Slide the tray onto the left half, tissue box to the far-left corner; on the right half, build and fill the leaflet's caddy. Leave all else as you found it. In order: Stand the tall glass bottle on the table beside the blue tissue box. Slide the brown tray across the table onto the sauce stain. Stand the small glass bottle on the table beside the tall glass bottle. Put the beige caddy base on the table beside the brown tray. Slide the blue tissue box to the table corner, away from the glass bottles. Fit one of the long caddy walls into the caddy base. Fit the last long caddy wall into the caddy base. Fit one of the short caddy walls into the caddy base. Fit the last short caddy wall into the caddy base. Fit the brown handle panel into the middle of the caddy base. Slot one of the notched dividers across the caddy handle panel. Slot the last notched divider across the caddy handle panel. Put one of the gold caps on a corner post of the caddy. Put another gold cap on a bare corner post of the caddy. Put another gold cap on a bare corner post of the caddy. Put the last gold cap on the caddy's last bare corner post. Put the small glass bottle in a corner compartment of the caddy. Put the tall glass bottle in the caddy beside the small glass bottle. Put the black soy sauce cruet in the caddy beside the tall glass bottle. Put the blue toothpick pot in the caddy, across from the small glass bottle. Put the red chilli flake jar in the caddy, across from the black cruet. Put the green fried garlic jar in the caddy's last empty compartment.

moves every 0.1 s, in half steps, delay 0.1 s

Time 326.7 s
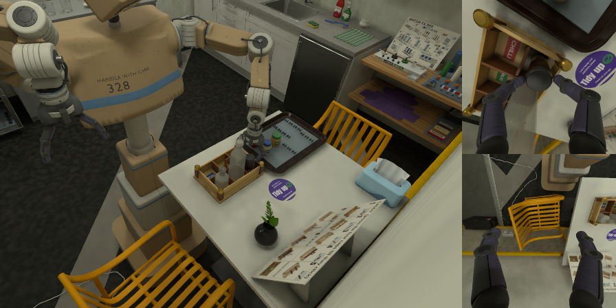C546 R411636382500600500577500564126t500426646i500574647e356563399 L537724462500600500595500469052t500535646i500466646e536623507

L497488503
L497470503
L500450506500498500500
L508438514500494500500
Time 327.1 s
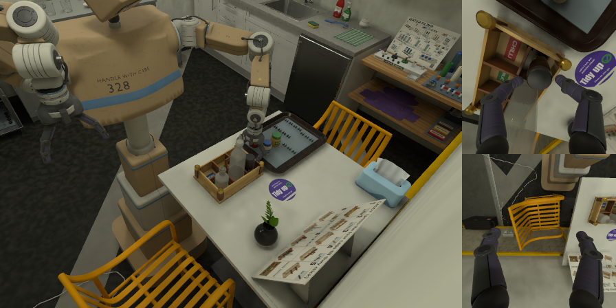C546 R411636382500600500577500564126t500426646i500574647e356563399 L537720462500600500595500469054t500536646i500465646e537620509

L517442528500484500500
L528456543500474500500
L537472556501468502500
L544484562501464502500
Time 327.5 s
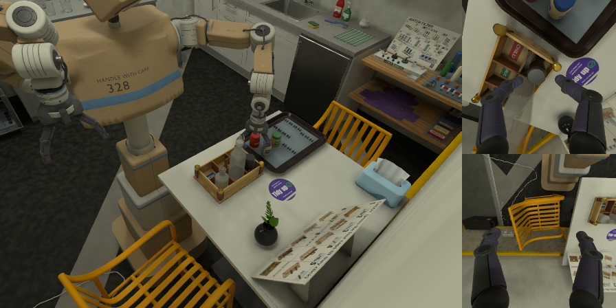C546 R411636382501600500577500564126t500426646i500574647e356563399 L541710468500600499598499482054t500536646i500465646e539616518

L545494564502462499500e507494551
L543500565502460499500
L543504565502460499500
L541508561500464500500
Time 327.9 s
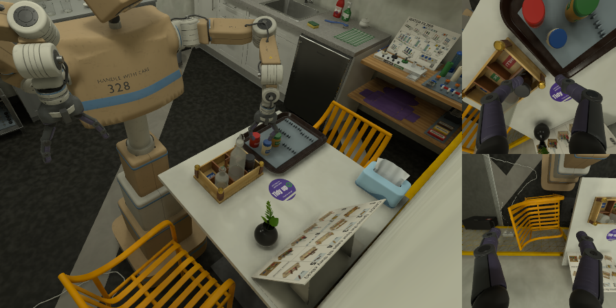C546 R411636382500600500577500564126t500426646i500574647e357564399 L551710481500600500600500509054t500536646i500465646e540616530

L536518554500468500500
L531528546500472500500
L521532531501480497500
L508530516501490497500
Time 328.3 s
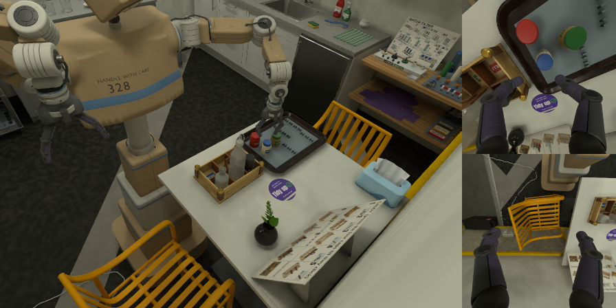C546 R412636382500600500577500564126t500426646i500574647e357564399 L559715492499600500595501531054t500536646i500465646e540620536

L500520504
L496508500
hold
hold
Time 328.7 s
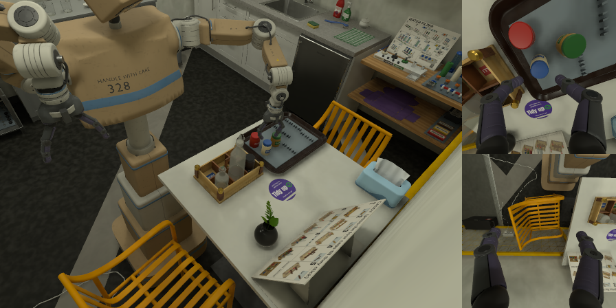C546 R412636382500600500577500564126t500426646i500574647e357564399 L559719493500600500594500533054t500536646i500465646e540621535

hold
L499510503
L498524505
L498534505
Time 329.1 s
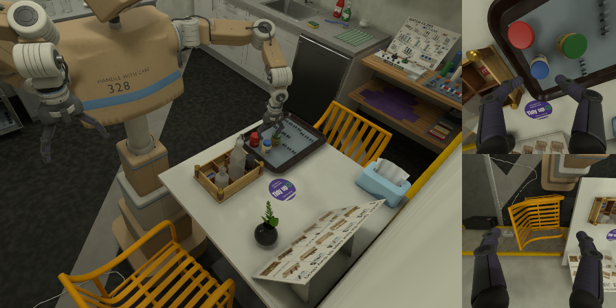C546 R411636382500600500577500564126t500426646i500574647e357563399 L559721493500600500594500533054t500536646i500465646e540623535

L497536503
L497532503
L496524501
L496512501
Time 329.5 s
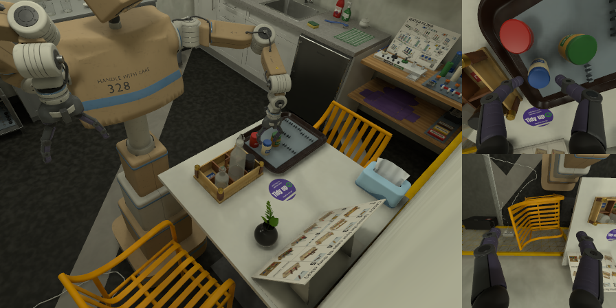C546 R412636382500600500577500564126t500426646i500574647e357563399 L560728493500600500594500533054t500536646i500465646e540626533

hold
hold
hold
Lt500489500i500511500
hold
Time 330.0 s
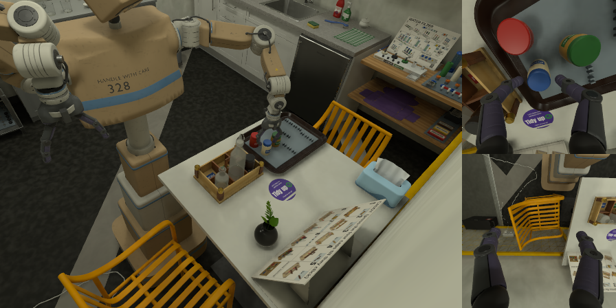C546 R412636382500600500577500564126t500426646i500574647e357563399 L560729494500600500594500533050t500534646i500467646e540627533

Lt500489500i500511500
Lt500497499i500505499
Lt500490497i500517495
Lt500481493i500529488
Lt500477491i500533485
Lt500476491i500533486
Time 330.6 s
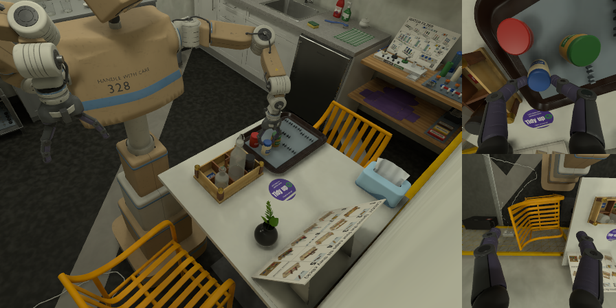C546 R412636382500600500577500564126t500426646i500574647e357563399 L560729494500600500594500533034t500526645i500476646e540627533

hold
hold
L497486499i500533486
L497468499
L489446500500498500500
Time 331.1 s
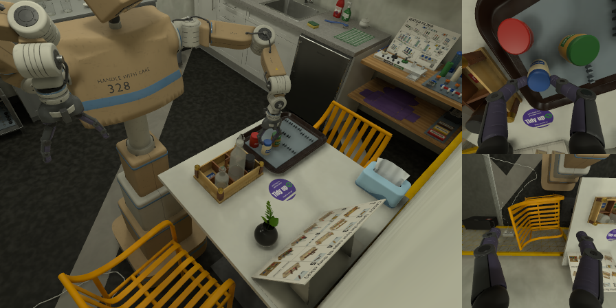C546 R412636382500600500577500564126t500426646i500574647e357563399 L560727493500600500594500533033t500525645i500475646e540626534

L478428500500494500500e500462517
L457422495500486500500e498462518
L431428488500476500500e497466510
L412444483501468502500
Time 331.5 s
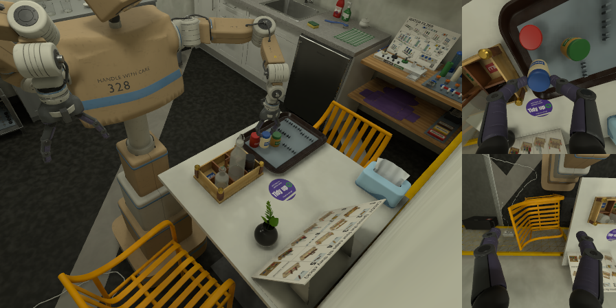C546 R411636382500600500577500564126t500426646i500574647e356563399 L552713492501600499591500542033t500525645i500475646e540618539

L402458476501464502500
L400474470501462502500
L402482463501462502500
L403488456501462502500e498482430
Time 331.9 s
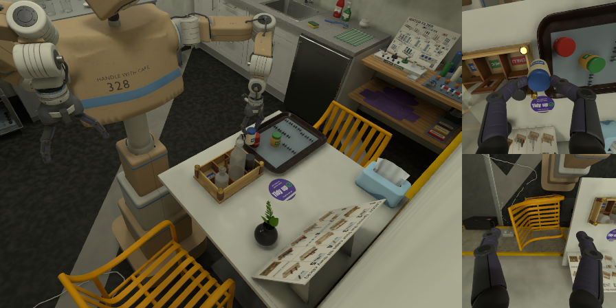C546 R411636382500600500577500564126t500426646i500574647e357563398 L533707486501600500577500564033t500525645i500475646e540616534

L408490452501460502500e492478415
L413492448501460502500e489486412
L415492443501462502500e486494409
L419496437501462502500e477496402
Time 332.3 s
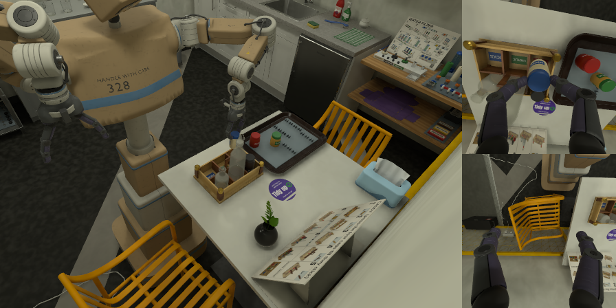C546 R411636382500600500577500564126t500426646i500574647e357563399 L515706475501600500557499583033t500525645i500475646e538613517

L425496430499462503500e465486400
L428502425498460501500e459492400
L435508422498462501500e455506408
L443518426498466501500e458520420
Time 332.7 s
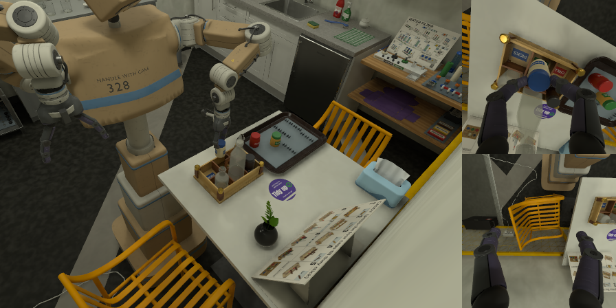C546 R411636382500600500577500564126t500426646i500574647e357563399 L501707460500600500532500595033t500525645i500475646e530612496

L458526443498474501500e461526438
L475530463498482501500
L489528483
L497520497
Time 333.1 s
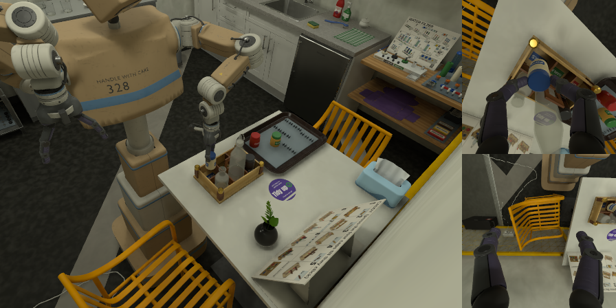C546 R411636381501600500577500564126t500426646i500574647e357563399 L495713450500600500519500598033t500525645i500475646e524617487

hold
L500500504499500498500
hold
hold
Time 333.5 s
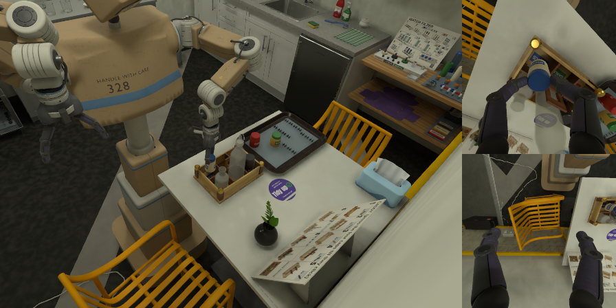C546 R411636382501600500577500564126t500426646i500574647e357563399 L495714450500600500519500598033t500525645i500475646e524618486

L499508503
L500522504
L500540504
L501548504
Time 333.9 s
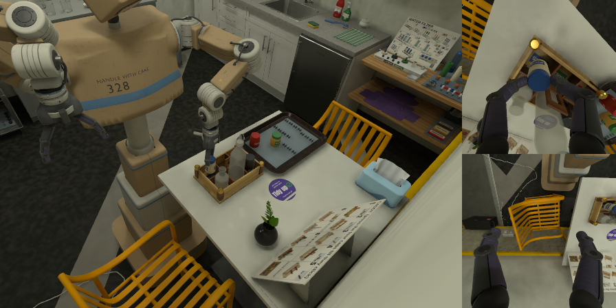C546 R411636381501600500577500564126t500426646i500574647e357563399 L495719451500600500519500598033t500525645i500475646e524622486

L499546503
L499538503
L499528503
L499520503
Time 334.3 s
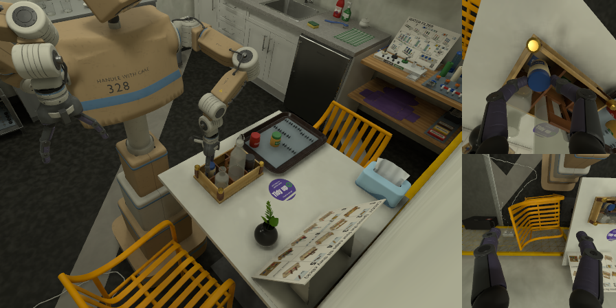C546 R411636381501600500577500564126t500426646i500574647e357563399 L495728451500600500519500598033t500525645i500475646e523628485

hold
L499500503
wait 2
Lt500488497i500518495
Lt500499500i500501500
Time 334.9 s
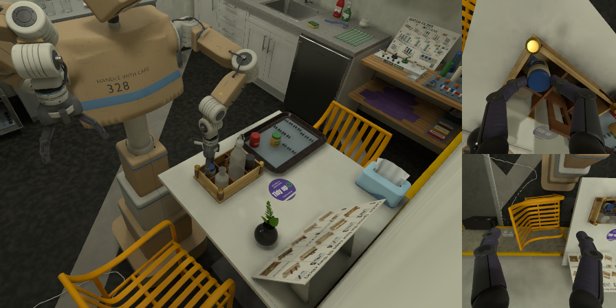C546 R411636381501600500577500564126t500426646i500574647e357563399 L495729450501600500519500598036t500527646i500474646e523629485

Lt500502500i500498500
Lt500504500i500496500
Lt500510500i500490500
Lt500512500i500488500
Lt500508500i500492500
hold
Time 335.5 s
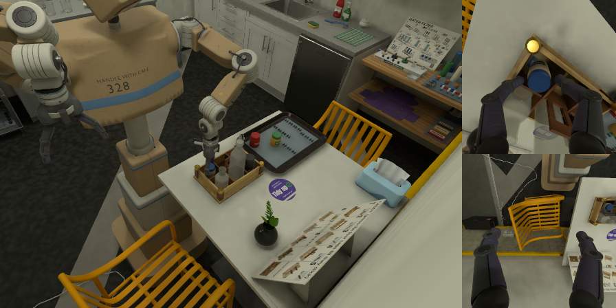C546 R411636381501600500577500564126t500426646i500574647e357563399 L495729450500600500519500598058t500538646i500463646e523629485

hold
hold
L499488503
L499470503
L503454507500502500500
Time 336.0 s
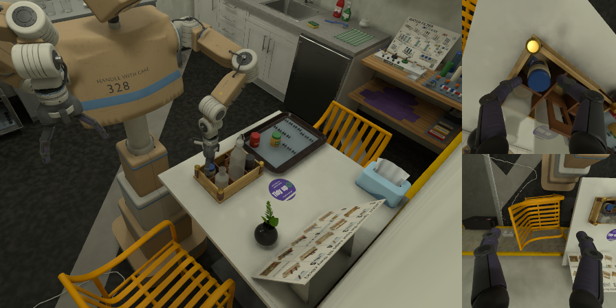C546 R411636381501600500577500564126t500426646i500574647e357563399 L495727451500600500519500598058t500538646i500463646e523628485

L510444515500506500500e514456514
L525446531500514500500
L545452549500526500500
L557464564501534502500
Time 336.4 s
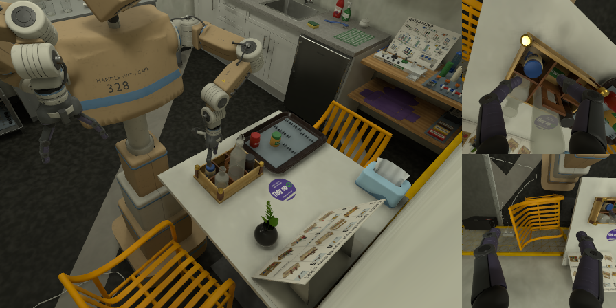C546 R411636381501600500577500564126t500426646i500574647e356563399 L499717456501600499528500596058t500538646i500463646e528619492

L565472571501538502500
L565480573502538499500
L563486572502538499500e529480579
L562488570502538499500
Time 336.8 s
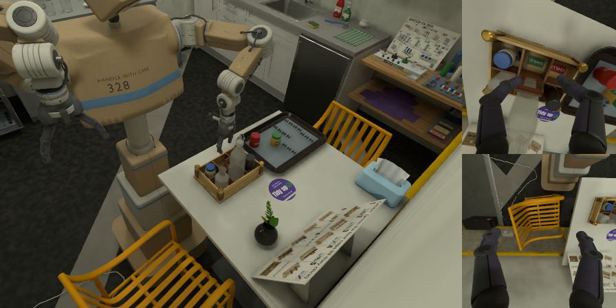C546 R411636382501600500577500564126t500426646i500574647e356563399 L513712470500600499553500585058t500538646i500463646e536614510

L562490570502536499500
L562492570500538500500
L563492572500538500500
L562496570500538500500e505512588
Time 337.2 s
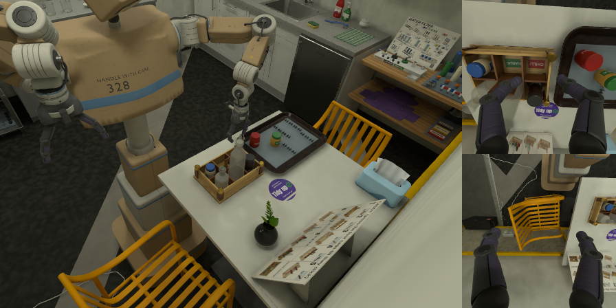C546 R411636382501600500577500564126t500426646i500574647e357563399 L526711484499600499574501568058t500538646i500463646e540613529

L562498570502538499500
L561504568501538497500
L560508567501536497500
L554518561501534497500
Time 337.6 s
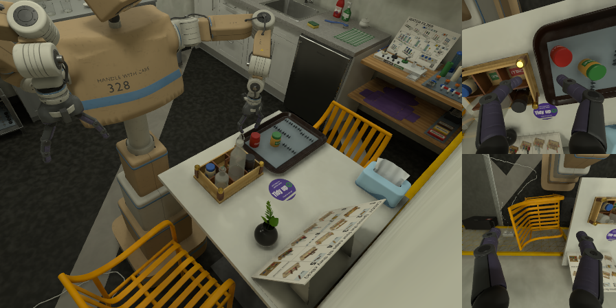C546 R412636382501600500577500564126t500426646i500574647e357563399 L539712498500600500589501546058t500538646i500463646e539616546

L543528550501528497500e494526535
L528534534499518498500
L513532516500508500500
L500522504
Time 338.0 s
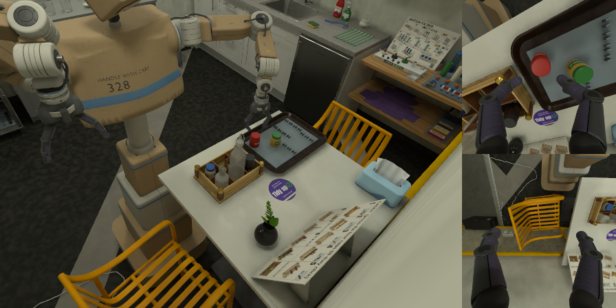C546 R412636382500600500577500564126t500426646i500574647e357563399 L546719506499600500594501533058t500538646i500463646e538621551

L496508500
hold
L496496501499500498500
hold
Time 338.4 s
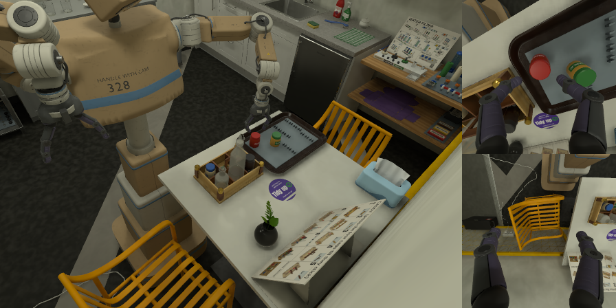C546 R411636382500600500577500564126t500426646i500574647e357563399 L546721506500600500594500533058t500538646i500463646e538621551

hold
L498510501
L500524500
L499534503
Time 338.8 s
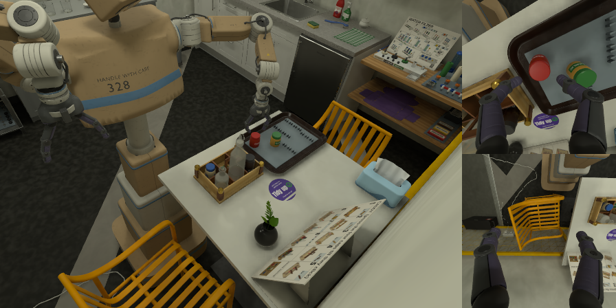C546 R412636382500600500577500564126t500426646i500574647e357563399 L547723506500600500594500533058t500538646i500463646e538622550

L499536503e502524488
L496532501e501526491
L496524501e501522491
hold
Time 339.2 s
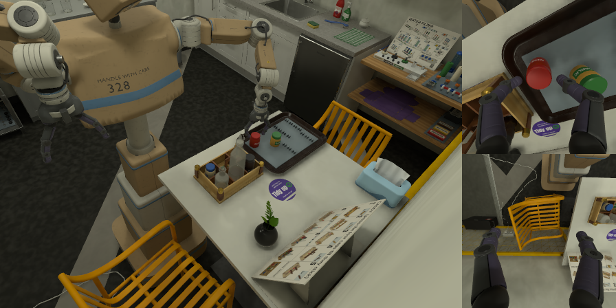C546 R412636382500600500577500564126t500426646i500574647e357563399 L547730506500600500594500533058t500538646i500463646e539627548

L496502501
hold
hold
Lt500488500i500512500
hold
